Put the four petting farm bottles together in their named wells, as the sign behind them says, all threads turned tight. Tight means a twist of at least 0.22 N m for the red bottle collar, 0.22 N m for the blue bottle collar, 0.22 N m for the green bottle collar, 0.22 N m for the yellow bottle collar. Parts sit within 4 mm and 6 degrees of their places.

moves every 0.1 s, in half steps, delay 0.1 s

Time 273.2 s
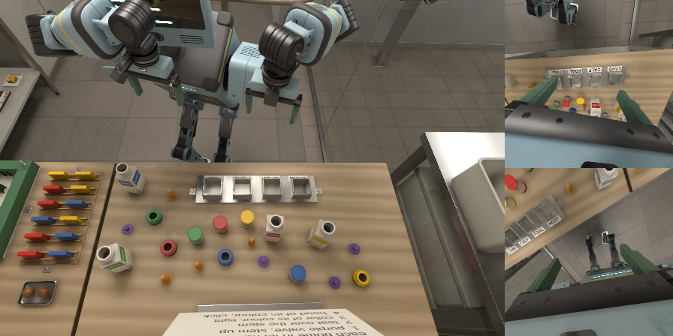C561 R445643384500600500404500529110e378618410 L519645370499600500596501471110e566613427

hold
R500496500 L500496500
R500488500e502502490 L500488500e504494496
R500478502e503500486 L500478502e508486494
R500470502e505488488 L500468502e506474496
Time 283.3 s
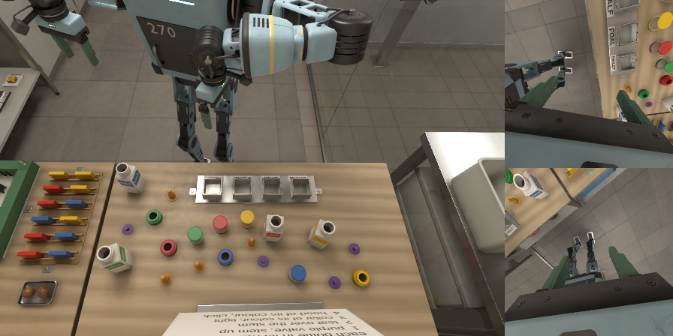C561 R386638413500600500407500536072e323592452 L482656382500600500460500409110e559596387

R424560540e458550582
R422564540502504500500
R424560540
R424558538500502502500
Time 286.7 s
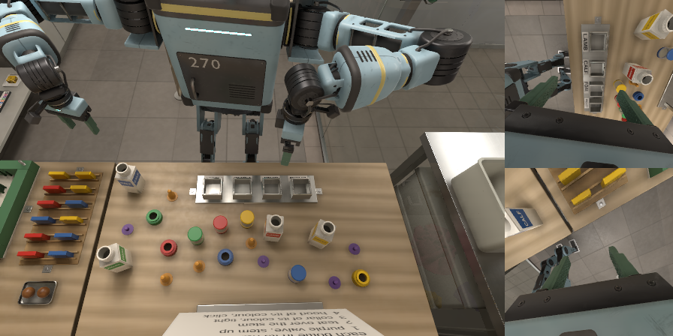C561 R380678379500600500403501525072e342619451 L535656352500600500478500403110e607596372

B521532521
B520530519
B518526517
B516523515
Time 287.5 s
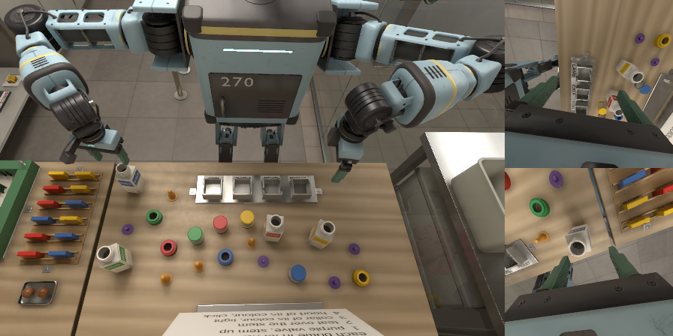C561 R407678352500600500401500516072e363619418 L563656341500600500487500401110e635596368

hold
hold
hold
hold
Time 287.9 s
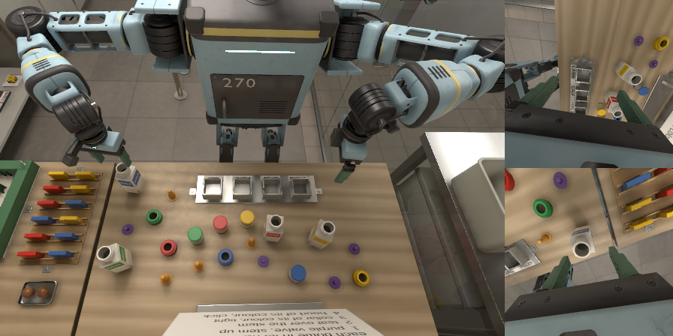C561 R408678352500600500401500515072e365619416 L564656341500600500488500401110e637596367

hold
R512516493
R518534489
R514548491
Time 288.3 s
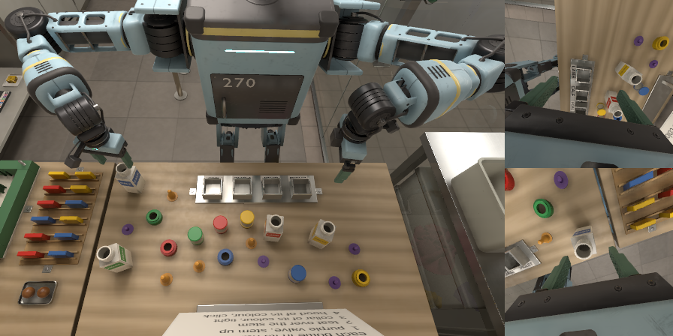C561 R409681351501600500401501516072e365619415 L564656341500600500488500401110e637595367

R508556496500502502500
R502554498
R500548500500500500500
R500536500
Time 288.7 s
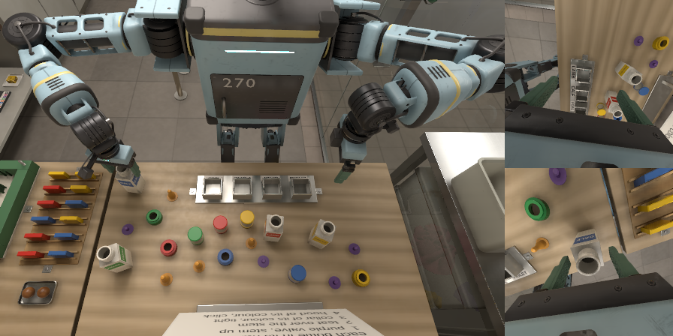C561 R411692350500600500401500516072e365620410 L564656341500600500488500401110e637596367

R500524500
R500510500
hold
R500500500
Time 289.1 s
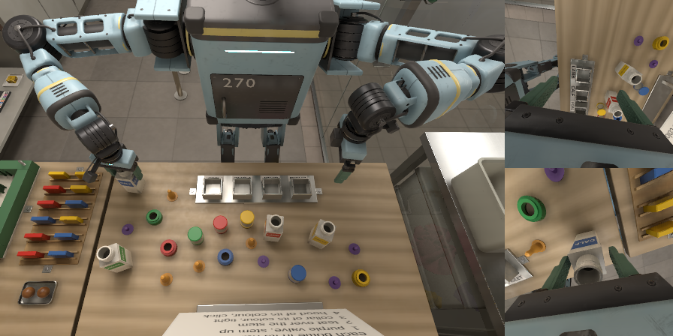C561 R411697350500600500401500516072e365621409 L564656341500600500488500401110e637595367

R500500500500500500472
hold
hold
hold
hold
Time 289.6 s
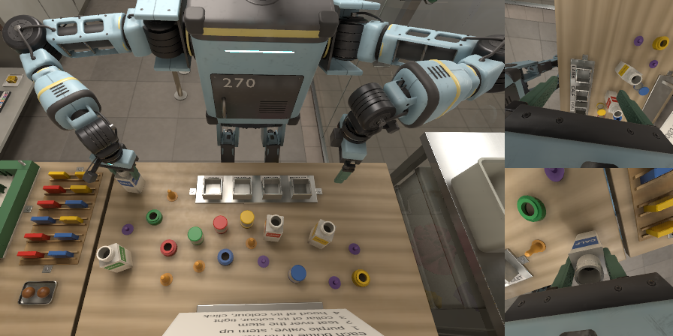C561 R411697350500600500401500516049e365621409 L564656341500600500488500401110e637595367

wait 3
R502480500
R504460500500498500500
R516444499
R532436499500498500500
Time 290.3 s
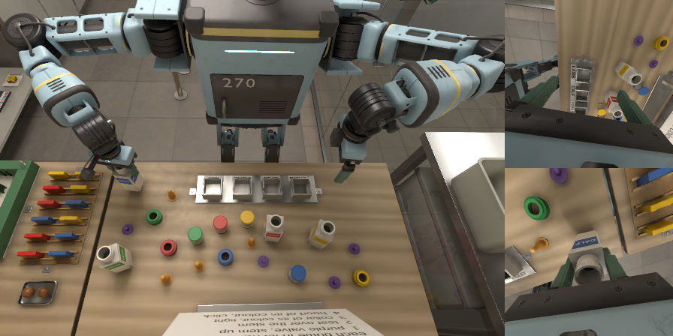C561 R411691350500600500401500515049e365620410 L564656341500600500488500401110e637595367

R552440496500496500500
R570450495
R588464494500496500500
R598474493e524484405
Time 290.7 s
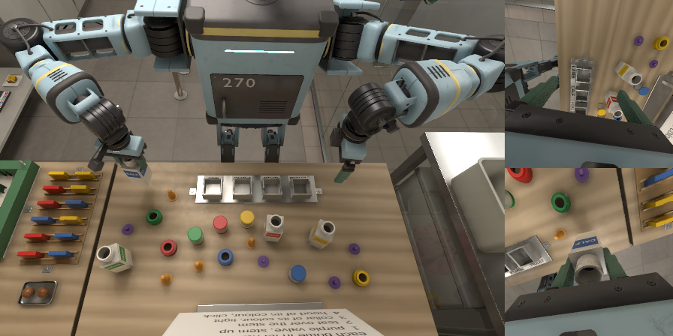C561 R424679349500600500401500513049e366619403 L564656341500600500488500401110e637595367

R602486495500496498500e533482398
R606494495500496498500e545486392
R606502495500496498500e557490389
R604502495500496498500
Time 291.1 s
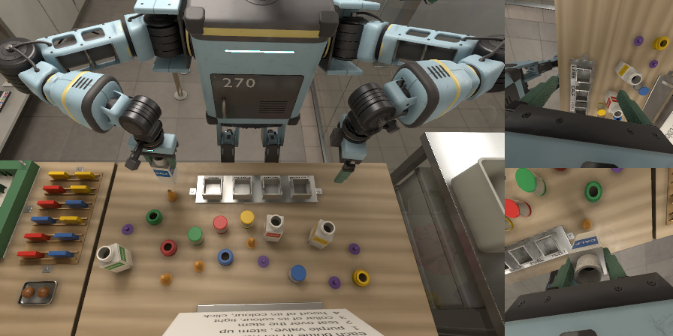C561 R447676349500600500401500510049e374616380 L564656341500600500488500401110e637595367

R604502495
R606500493500496498500
R604500495
R604500495500496500500e597494423
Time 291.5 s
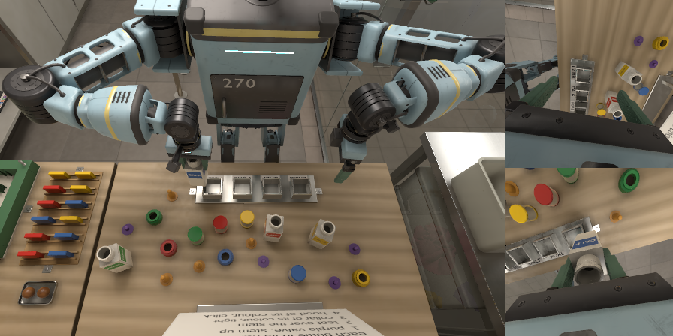C561 R470676348500600500400500508049e390615357 L564656341500600500488500401110e637596367

R604502495500496500500e603494431
R604502495500496498500e603498443
R604502495500496498500
R604498493498496498500
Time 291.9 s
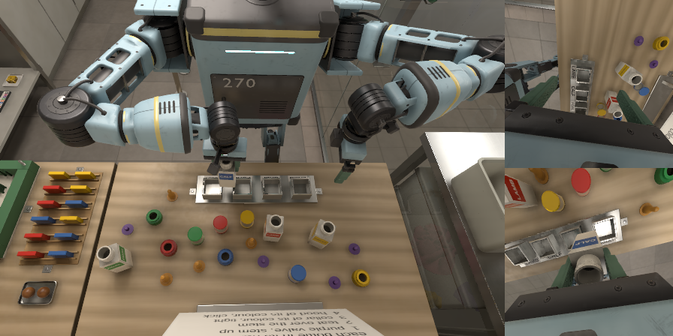C561 R493677347500600500400500505049e413614342 L564656341500600500488500401110e637596367

R600500495500496500500
R598502495500496500500
R588502496500496498500
R574502497
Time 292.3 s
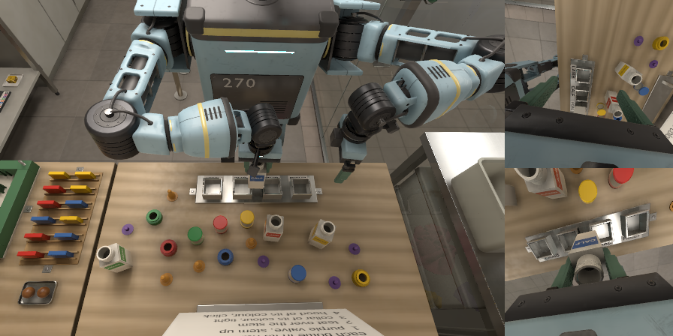C561 R515677346499600500400499502049e436615335 L564656341500600500488500401110e637595367

R552508498500498498500
R534512498
R516510499
R504506500
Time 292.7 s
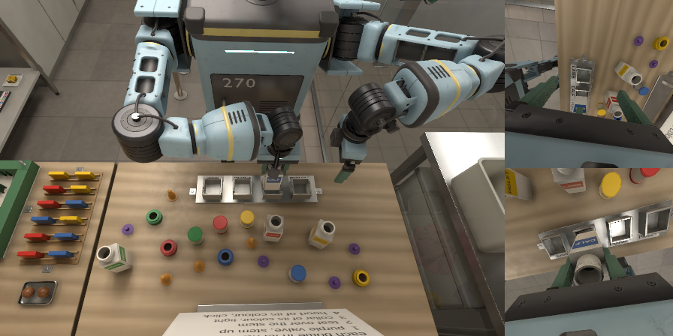C561 R525679346500600500400500501049e448617334 L564656341500600500488500401110e637596367

hold
hold
hold
R504518500500498500500
R506536500
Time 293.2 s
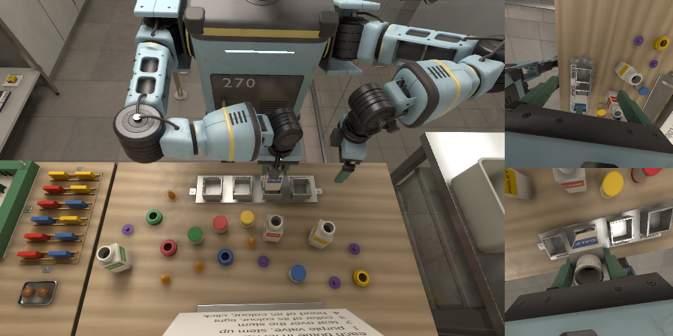C561 R526680346500600500400500501049e449617334 L564656341500600500488500401110e637596367

R504542502
R502538500
R500540500
R500540500
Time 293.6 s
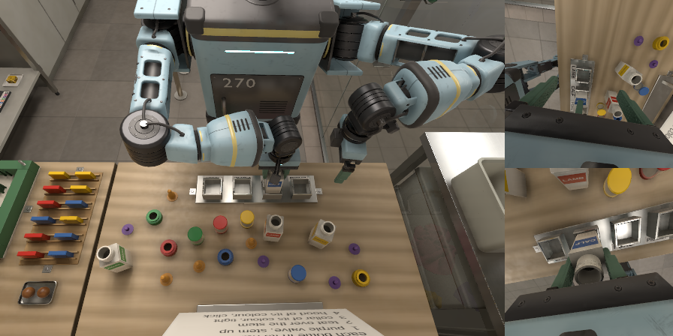C561 R527688346500600500400500500049e450622334 L564656341500600500488500401110e637596367

R500532500
R500522500
R500510500
hold
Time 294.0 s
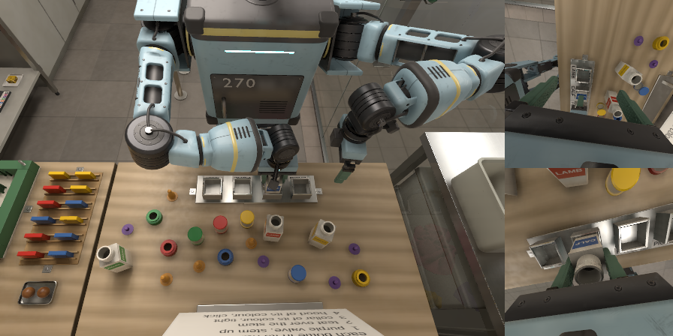C561 R527695346500600500400500500050e451626334 L564656341500600500488500401110e637596367

hold
hold
R500506502500500500513
hold
hold
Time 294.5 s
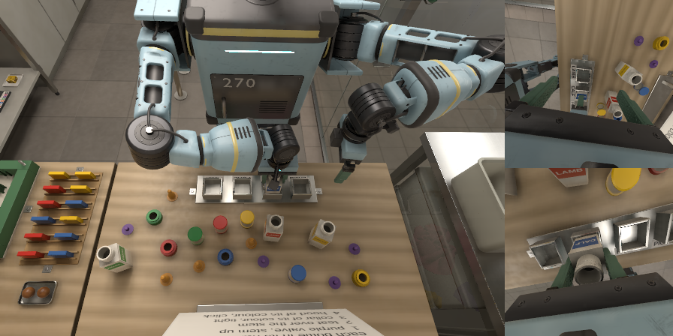C561 R527695346500600500400500500050e451626334 L564656341500600500488500401110e637596367

hold
hold
hold
R500480500
R500458500e498468498
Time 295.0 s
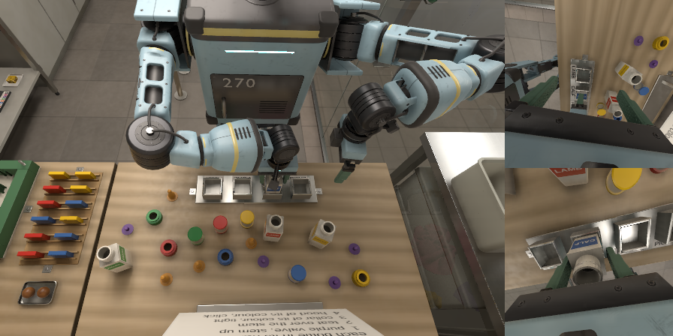C561 R527695346500600500400500500062e451626334 L564656341500600500488500401110e637596367

R500442498
R498434498500500500509
R488432495500506500500
R475434487500514500500 L498502498500500500462
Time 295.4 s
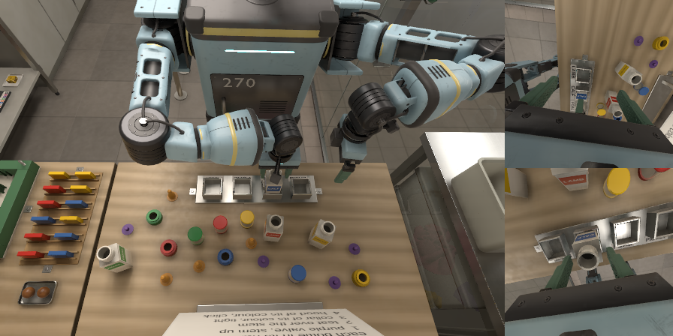C561 R526684346500600500400500500070e450619334 L564656341500600500488500401110e637595367

R451448476500520500500 L486506491
R428464467500524500500 L473512479
R412482458500526500500 L456520466
R406494454500528502500 L444526457
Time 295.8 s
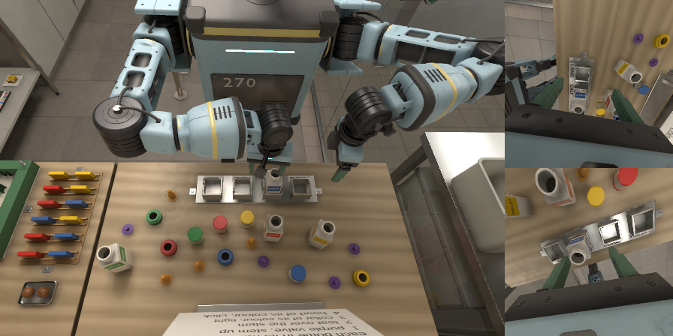C561 R516672341500600500401500514071e439613335 L562657338500600500488500401082e634595364

R404502454500528502500 L436532449
R406504454500528500500 L431534445e429506443
R406506454500528500500 L429536443e425508447
R404506454500528500500 L429536443e424514451
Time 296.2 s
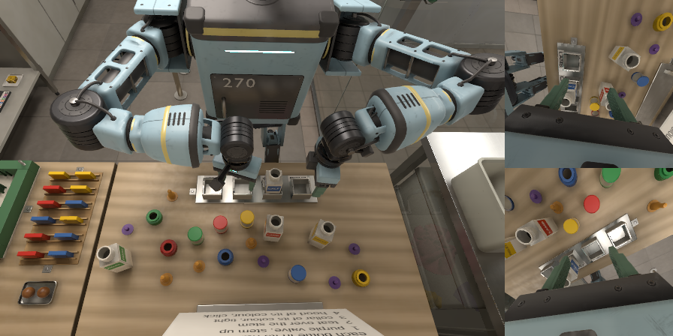C561 R496672331500600500406500535071e418613340 L548664328500600501488501401072e620597352

R404506454500528502500 L431536445
R404506454500528502500 L433534447
R406504456500528500500 L442530453
R406504456500526500500e448498538 L452526462
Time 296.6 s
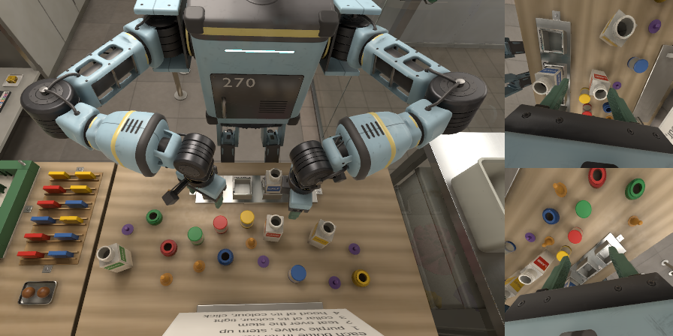C561 R475673320500600500416500554071e402614348 L532672315500600501488501401072e603601342

R406504454500528500500 L467524474
R408504454500528500500 L481522483
R406504456500528502500 L492516492498500500500
R404504456500528502500 L498508498
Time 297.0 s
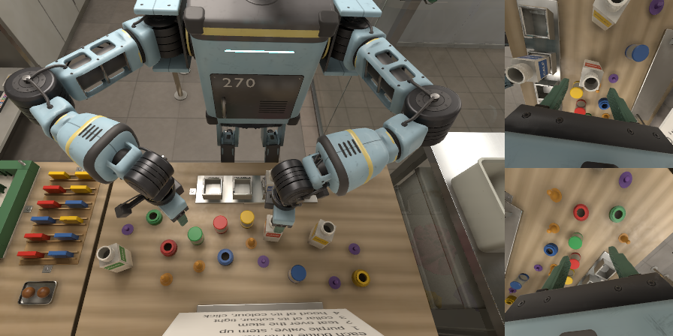C561 R454674310501600500429500570071e392615356 L525677309500600501488501401072e594605338

R404506456500528500500
R406506454500526500500
R408504454500526502500
R412504458500526502500e492496508
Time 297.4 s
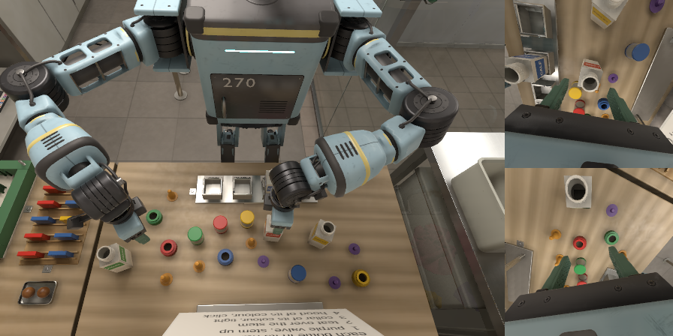C561 R433675300501600501446500584071e386616362 L524679309500600500488500401072e594606338

R420506462498524500500
R432506467498520500500
R449508476500514502500
R469512485500510502500
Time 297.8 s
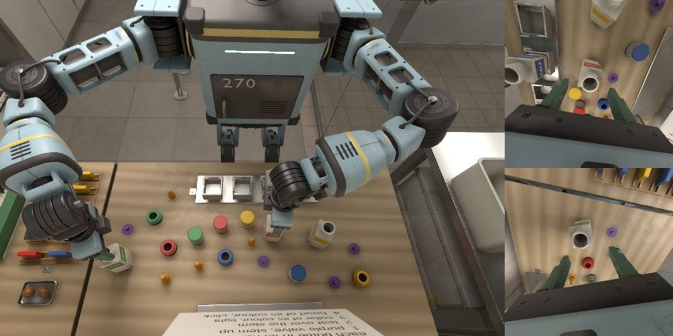C561 R415676291501600500462500592071e385616363 L524679309500600500488500401072e594606338

R486512493
R496508498
hold
hold
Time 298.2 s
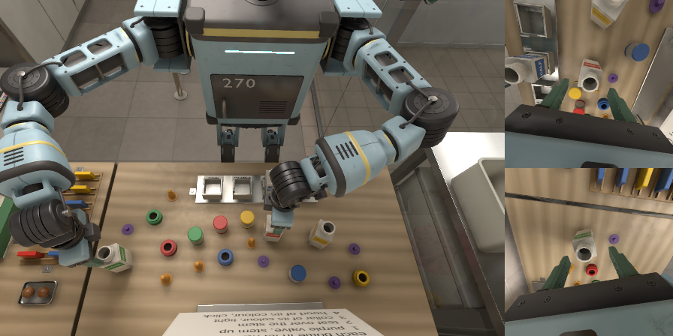C561 R411678289500600500466500594071e386617362 L524678309500600500488500401072e594606338

hold
L498518498
L496538496e490514496
L498554496e490522494
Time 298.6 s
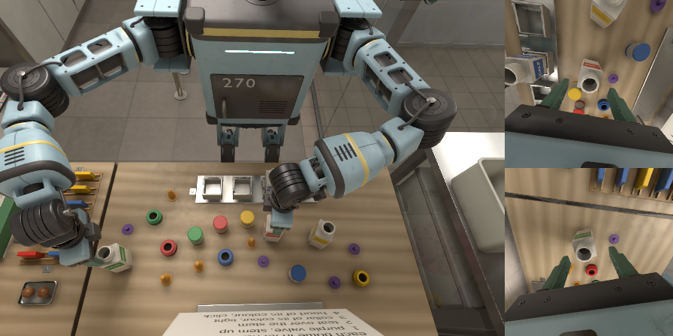C561 R411678289500600500466500594071e386617362 L524681309500600500488500401072e594607338

L498558498e492530496
L500556500e494530496
L500542498
R500502500 L500532500
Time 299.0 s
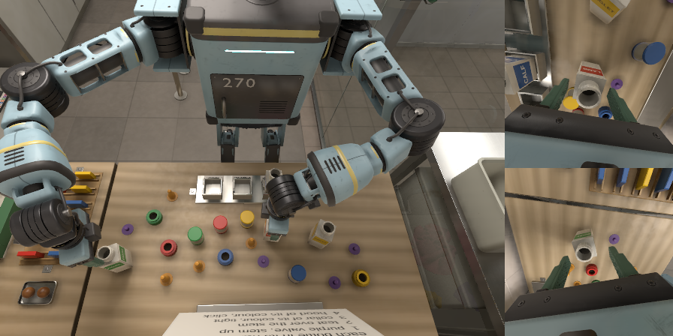C561 R411678289500600500466500594071e386617362 L524693308500600500488500401072e592612337

L500518500
L500510500
hold
hold
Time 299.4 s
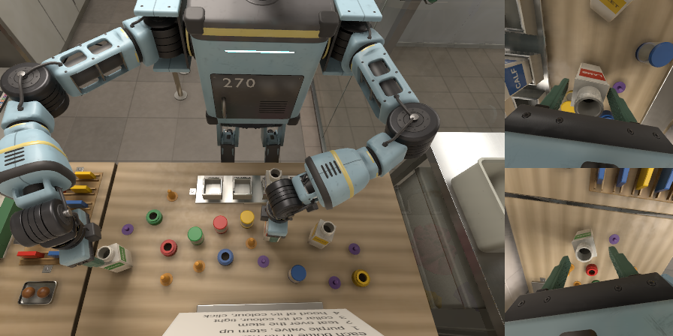C561 R411678289500600500466500594071e386617362 L524697308500600500488500401072e591615336

L500500500500500500472
hold
hold
hold
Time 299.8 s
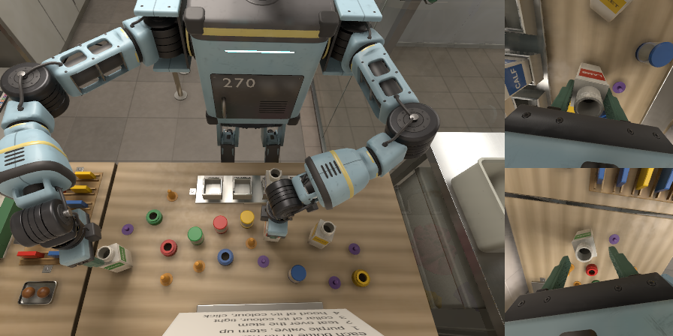C561 R411678289500600500466500594071e386617362 L524697308500600500488500401050e591616336

hold
hold
L502482502
L504464506500498500500
L513450517500496500500
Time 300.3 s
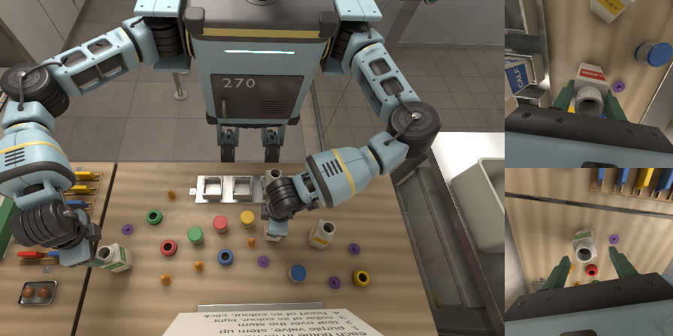C561 R411679289500600500466500594071e386617362 L524694308500600500488500401050e591615336

L524444535500496500500
L536448552500494500500e551458520
L549460566502494500500e561462525
L553474574502494500500e565474529
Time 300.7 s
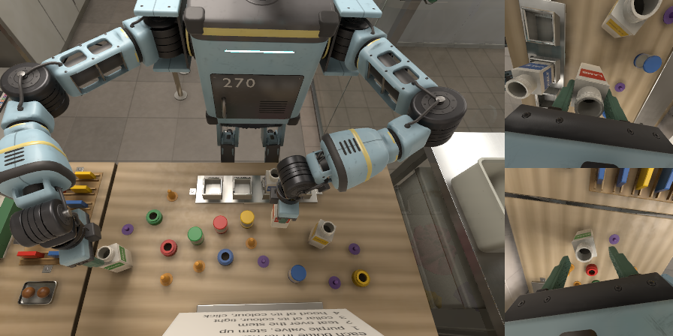C561 R411678289500600500466500594071e386617362 L530683317500600499492499400050e599607339

L556484577502494500500e566482531
L556486575500494500500
L553490574502494500500
L547490564502494500500
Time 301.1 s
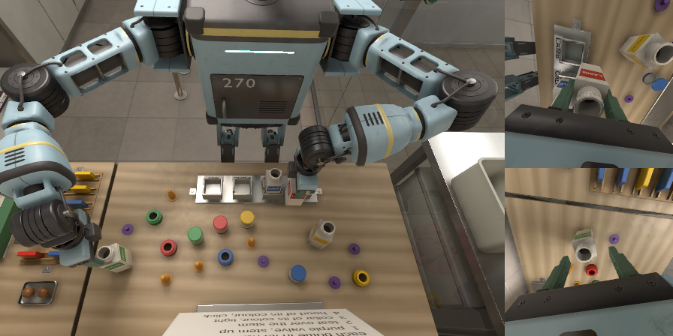C561 R411679289500600500466500594071e386617362 L542679334499600499496499400050e614602346

L538494552
L526502537500498498500
L517508525
L509510512502498500500
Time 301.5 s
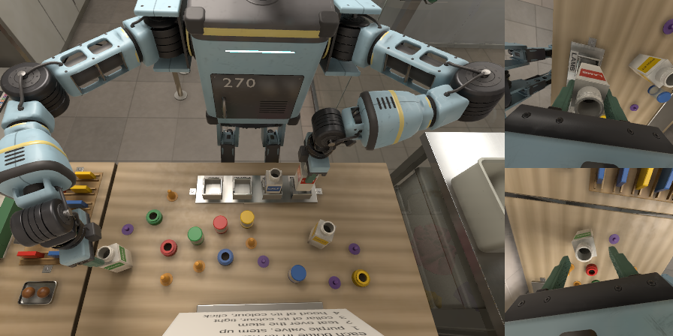C561 R411678289500600500466500594071e386617362 L550679344500600500499500400050e623602352

hold
L500504500
hold
hold
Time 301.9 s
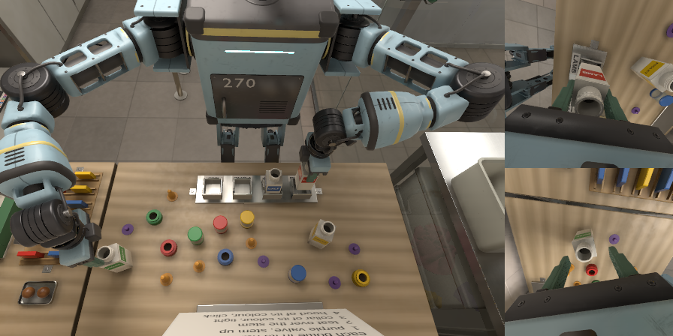C561 R411678289500600500466500594071e386617362 L551680345500600500500500400050e625603353

hold
L500516498
L498532496e492512492
L500540496e492516490
L500540498
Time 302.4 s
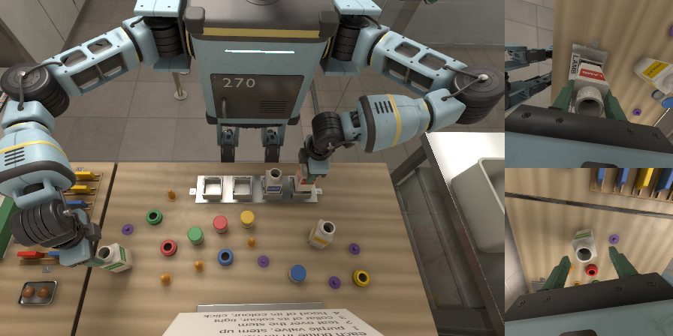C561 R411678289500600500466500594071e386617362 L550684345500600501500501400050e624605352

L500542500
L500536498498500500500
L500530500
L500522500
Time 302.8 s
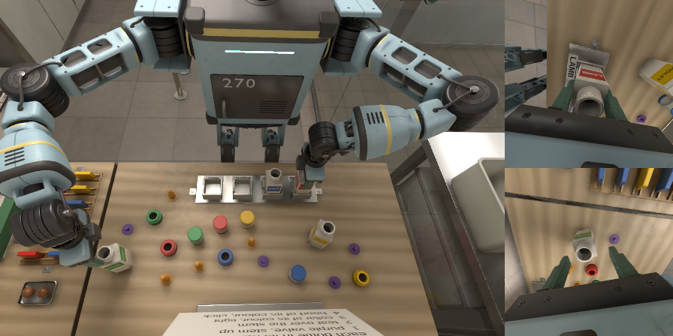C561 R411678289500600500466500594071e386617362 L550692345500600500500500400050e622610350

L500512500
hold
hold
L500504498500500500513
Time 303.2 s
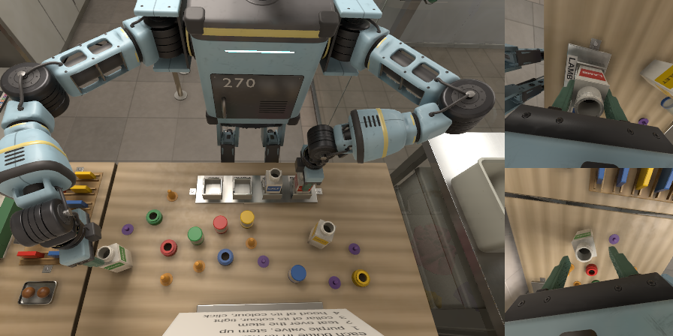C561 R411678289500600500466500594071e386617362 L550695345500600500500500400050e622611350

hold
hold
hold
hold
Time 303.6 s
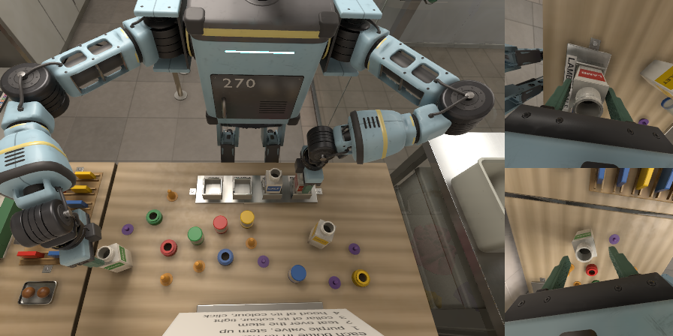C561 R411678289500600500466500594071e386617362 L550696345500600500500500400063e622612350

hold
hold
R506516492 L502480500
R511534485 L500460500
R512550489 L500446500
